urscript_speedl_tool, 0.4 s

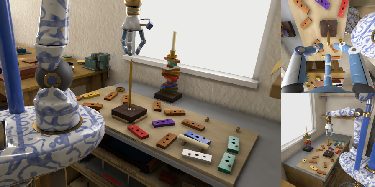R -29 174 964, 1 100 1, -93 1 -36, 33, tips 0 -24 147, 22 12 147, -21 12 146. Base. Camera 499, 2 36 93, 100 -5 0

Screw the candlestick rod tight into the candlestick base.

speedl(in_tool([0.007, 0.002, 0.060, -0.02, 0.00, 0.00]), a=5)
rq_move(218)
set_thumb([0.000, 0.018, -0.005])
set_index([-0.021, -0.013, -0.007])
set_middle([0.019, -0.009, -0.006])
set_base([0.000, 0.000, 0.000])
